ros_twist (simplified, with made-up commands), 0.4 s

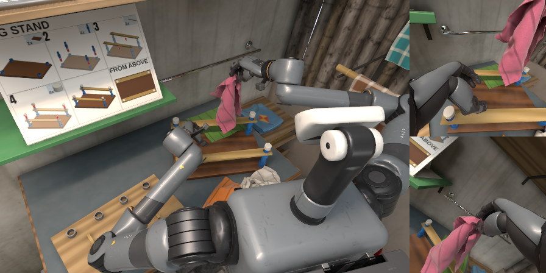R 600 -50 1195, 40 17 -90, 83 36 43, 0, tips 16 55 119, 25 67 124, 6 69 123, -14 66 121. L 526 89 1003, 14 -62 -77, -98 -22 0, 45, tips 17 -16 123, 26 -77 125, 6 -78 124, -15 -78 121. Base. Camera -156 283 1730, 67 -20 -71, -23 -97 7

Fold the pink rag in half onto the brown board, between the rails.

right_twist: {linear: {x: 0.000, y: 0.000, z: 0.000}, angular: {x: 0.00, y: 0.00, z: 0.00}}
right_gripper: {position: 0.000}
right_thumb: {thumb_x: 0.000, thumb_y: 0.000, thumb_z: 0.000}
right_index: {index_x: 0.000, index_y: 0.000, index_z: 0.000}
right_middle: {middle_x: 0.000, middle_y: 0.000, middle_z: 0.000}
right_ring: {ring_x: 0.000, ring_y: 0.000, ring_z: 0.000}
left_twist: {linear: {x: 0.000, y: 0.000, z: 0.000}, angular: {x: 0.00, y: 0.00, z: 0.00}}
left_gripper: {position: 0.045}
left_thumb: {thumb_x: 0.000, thumb_y: 0.000, thumb_z: 0.000}
left_index: {index_x: 0.000, index_y: 0.000, index_z: 0.000}
left_middle: {middle_x: 0.000, middle_y: 0.000, middle_z: 0.000}
left_ring: {ring_x: 0.000, ring_y: 0.000, ring_z: 0.000}
cmd_vel: {linear: {x: 0.000, y: 0.000}, angular: {z: 0.000}}
